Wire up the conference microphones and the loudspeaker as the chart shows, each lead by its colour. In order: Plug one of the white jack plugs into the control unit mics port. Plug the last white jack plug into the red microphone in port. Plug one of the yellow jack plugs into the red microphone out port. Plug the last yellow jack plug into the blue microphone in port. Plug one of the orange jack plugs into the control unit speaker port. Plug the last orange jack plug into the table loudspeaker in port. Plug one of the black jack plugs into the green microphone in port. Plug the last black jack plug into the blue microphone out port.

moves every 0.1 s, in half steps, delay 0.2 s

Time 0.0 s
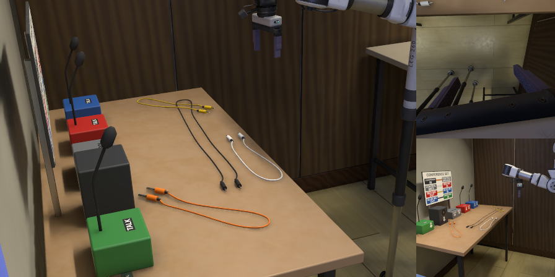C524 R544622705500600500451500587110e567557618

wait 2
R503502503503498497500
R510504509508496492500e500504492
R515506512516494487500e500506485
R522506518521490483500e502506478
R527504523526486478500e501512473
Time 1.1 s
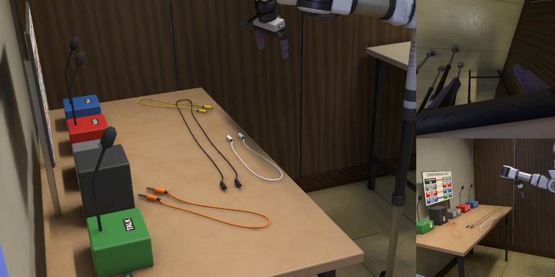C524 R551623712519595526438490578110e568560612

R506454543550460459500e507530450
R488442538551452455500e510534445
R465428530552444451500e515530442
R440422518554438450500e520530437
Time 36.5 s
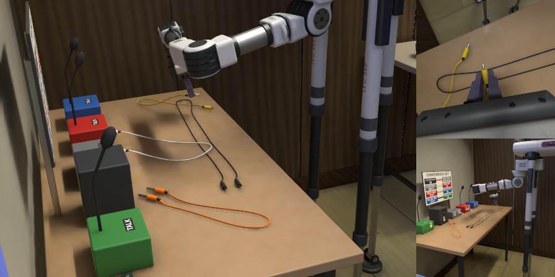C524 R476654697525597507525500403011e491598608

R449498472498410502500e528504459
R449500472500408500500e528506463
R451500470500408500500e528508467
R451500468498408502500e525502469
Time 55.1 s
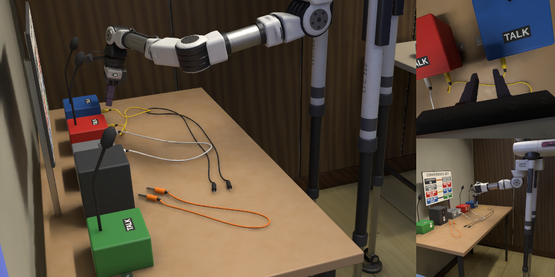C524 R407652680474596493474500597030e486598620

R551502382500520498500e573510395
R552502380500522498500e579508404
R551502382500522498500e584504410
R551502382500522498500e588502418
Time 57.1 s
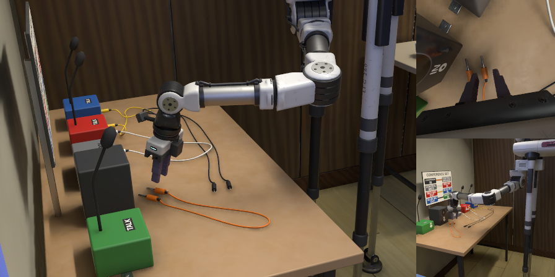C524 R459663561476597511541500591030e563605563

hold
hold
R498506500500502500500
R496514502500506500500
R496520502
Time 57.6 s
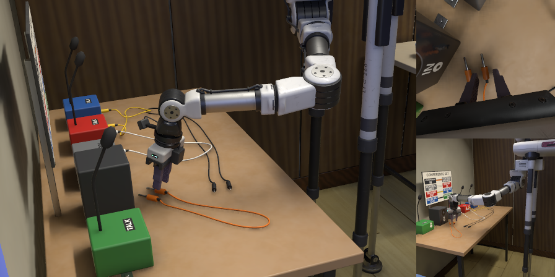C524 R460666560476597511542500591030e563606563

R498522502
R500520500
R500516500
R500512500
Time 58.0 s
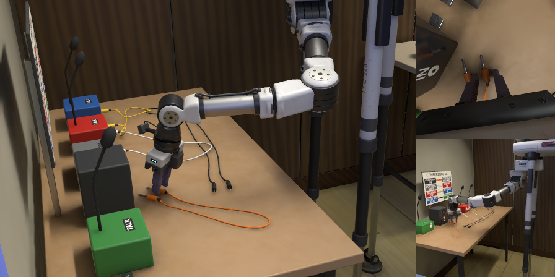C524 R459670561477597512544500590030e562608564

hold
R500506500
R500506500500500500470
hold
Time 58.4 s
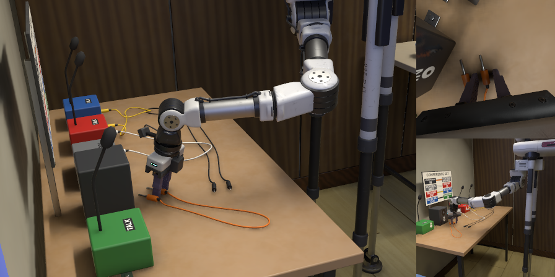C524 R459672561476597511544500590030e562609564

hold
hold
hold
hold
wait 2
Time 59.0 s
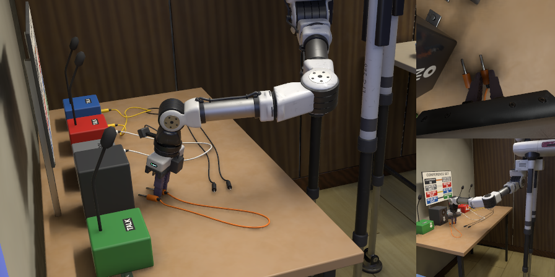C524 R459672560476596511544500590014e562609564

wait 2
R502488504
R500470506500498498500e500480494
R493442520500482500500e500470492
R486426541500464500500e498468492
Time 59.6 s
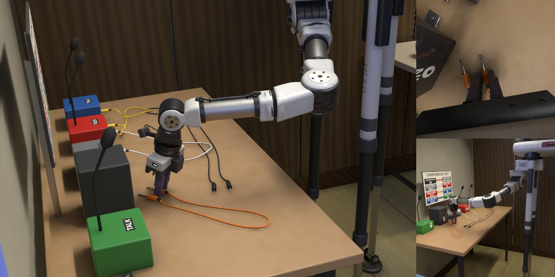C524 R459671561477597512544500590014e562609564

R481432559500446500500e488472493
R477450571500436500500
R474482581498434500500
R472512585498436500500
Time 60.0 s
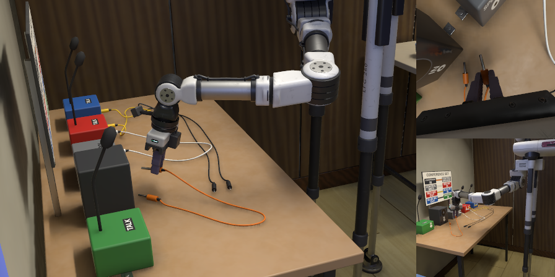C524 R457658569475597505521500598014e561603563

R469532575500450500500
R465540554500466500500e447520518
R467532526500482500500e457510514
R472516503
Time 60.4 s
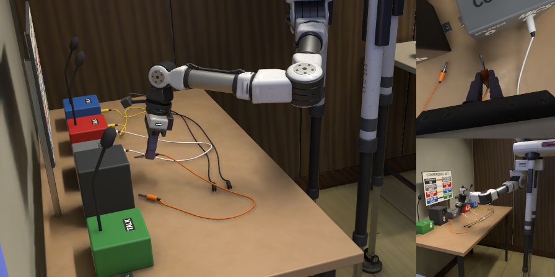C524 R450658586475597494476500597014e551605565

R486506495
R496502498
hold
hold
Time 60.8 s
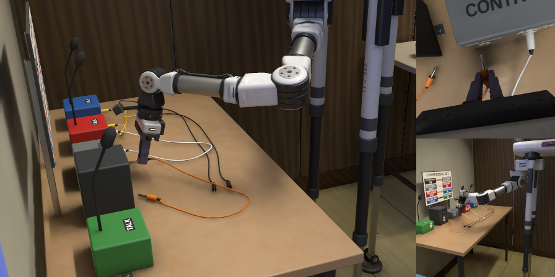C524 R445663588476597492469500595014e545607567

R498500502
R494500504
R490502504
R490502504
R490502504
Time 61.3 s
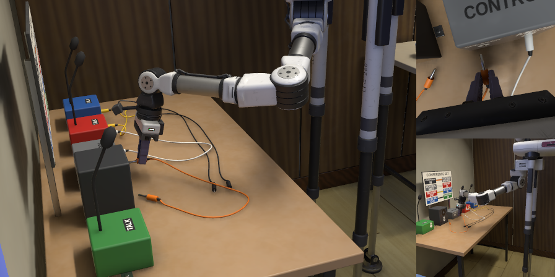C524 R444663589476597492469500595014e544607567

R490502504
R490502504
R490502504
R490502502
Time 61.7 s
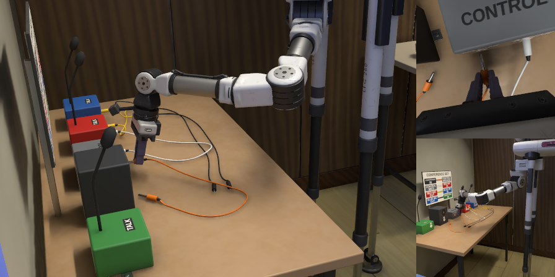C524 R441664590476597492469500595014e542607568

R488500499
R488500497
R490500498
R490500498500500502500
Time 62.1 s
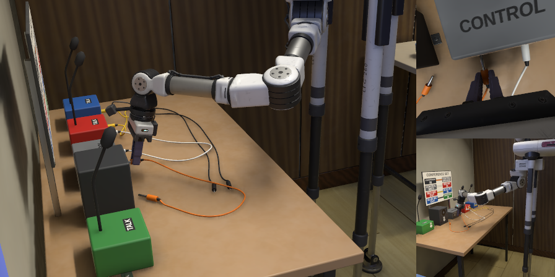C524 R439664590476597492469500595014e540607569

R488500497
R488500495
R488500495
R486500495
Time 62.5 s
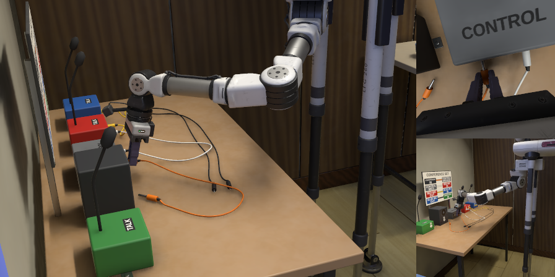C524 R437664589476597492468500595014e538607569

R486500497
R488500497
R484500495
R482500493
